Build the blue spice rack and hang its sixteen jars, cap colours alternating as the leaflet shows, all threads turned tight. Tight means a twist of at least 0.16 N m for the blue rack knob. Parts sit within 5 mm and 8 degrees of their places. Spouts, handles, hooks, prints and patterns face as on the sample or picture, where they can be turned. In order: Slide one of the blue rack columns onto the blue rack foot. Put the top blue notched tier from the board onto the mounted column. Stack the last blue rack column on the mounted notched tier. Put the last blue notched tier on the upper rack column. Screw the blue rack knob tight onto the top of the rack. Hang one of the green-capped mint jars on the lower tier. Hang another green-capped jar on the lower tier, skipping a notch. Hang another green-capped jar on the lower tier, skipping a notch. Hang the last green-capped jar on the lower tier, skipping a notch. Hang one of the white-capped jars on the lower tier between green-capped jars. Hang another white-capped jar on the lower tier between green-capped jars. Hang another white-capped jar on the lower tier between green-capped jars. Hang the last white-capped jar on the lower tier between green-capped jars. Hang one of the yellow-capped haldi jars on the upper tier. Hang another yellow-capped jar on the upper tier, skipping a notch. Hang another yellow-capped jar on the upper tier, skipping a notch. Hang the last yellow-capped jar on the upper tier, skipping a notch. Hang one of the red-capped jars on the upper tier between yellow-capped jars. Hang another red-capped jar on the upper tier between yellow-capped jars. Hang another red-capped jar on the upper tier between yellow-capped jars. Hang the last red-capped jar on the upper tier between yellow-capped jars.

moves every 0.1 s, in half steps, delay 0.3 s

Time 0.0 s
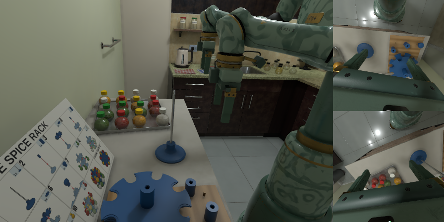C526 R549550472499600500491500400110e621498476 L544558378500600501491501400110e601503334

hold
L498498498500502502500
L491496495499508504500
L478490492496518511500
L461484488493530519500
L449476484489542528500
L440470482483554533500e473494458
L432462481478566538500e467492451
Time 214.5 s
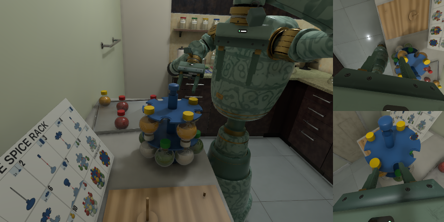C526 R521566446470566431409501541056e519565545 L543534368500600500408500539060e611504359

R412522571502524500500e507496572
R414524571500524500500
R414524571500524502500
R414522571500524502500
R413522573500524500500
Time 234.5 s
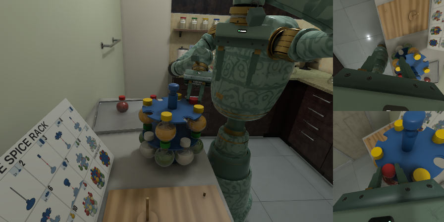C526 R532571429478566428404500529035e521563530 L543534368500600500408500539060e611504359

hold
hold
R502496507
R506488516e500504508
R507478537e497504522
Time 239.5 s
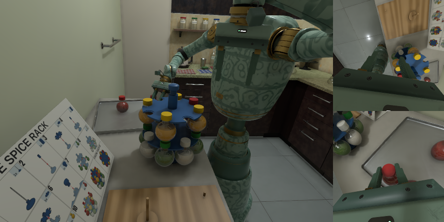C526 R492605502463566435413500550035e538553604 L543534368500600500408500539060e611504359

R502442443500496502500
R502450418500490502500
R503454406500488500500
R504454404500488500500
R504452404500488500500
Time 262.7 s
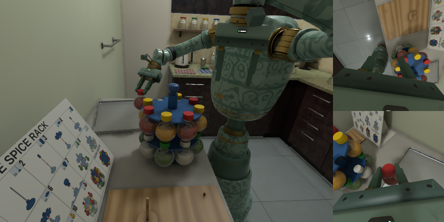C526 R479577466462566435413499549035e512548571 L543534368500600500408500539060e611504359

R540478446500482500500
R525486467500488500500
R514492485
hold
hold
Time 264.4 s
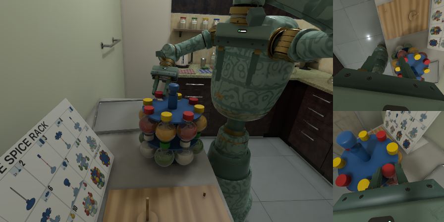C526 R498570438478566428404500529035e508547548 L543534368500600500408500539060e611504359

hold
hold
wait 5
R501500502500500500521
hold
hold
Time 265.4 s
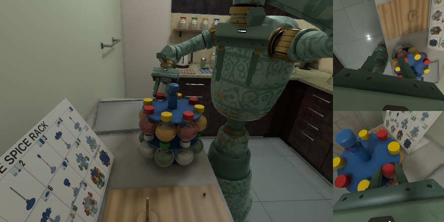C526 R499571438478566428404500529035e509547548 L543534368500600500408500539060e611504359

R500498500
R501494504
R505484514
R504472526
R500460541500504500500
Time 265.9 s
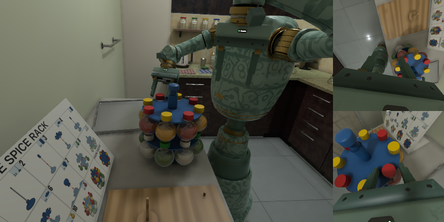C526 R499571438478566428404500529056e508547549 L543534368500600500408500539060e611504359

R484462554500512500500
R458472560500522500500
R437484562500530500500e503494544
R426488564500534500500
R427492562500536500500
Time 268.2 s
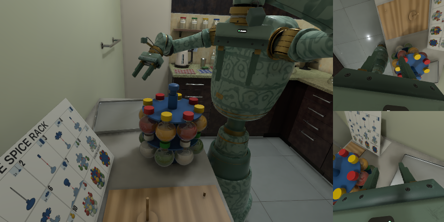C526 R474560467450566443425500566056e508540568 L543534368500600500408500539060e611504359

hold
hold
hold
hold
hold
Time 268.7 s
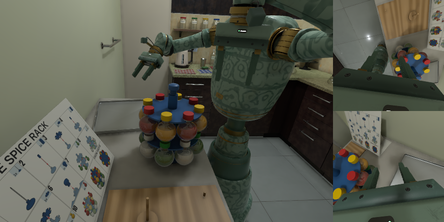C526 R474560467450566443425500566056e508540568 L543534368500600500408500539060e611504359

done
